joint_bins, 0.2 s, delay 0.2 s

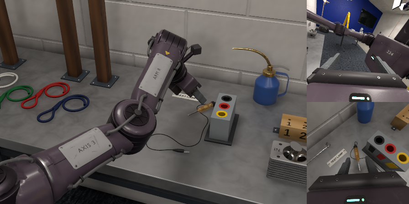R joints 84 27 -61 36 -67 -48 -61, 763 -384 75, 45 -38 -81, -64 -77 0, 46. L joints 59 55 -37 111 -62 65 -104, 364 65 275, -48 -87 -11, -85 43 29, 110. Torso joints 556. Camera -248 -631 782, 76 29 -58, 35 -94 -2

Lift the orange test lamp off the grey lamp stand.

126 118 124 105 148 135 112 108 128 128 128 128 128 128 128 255 128
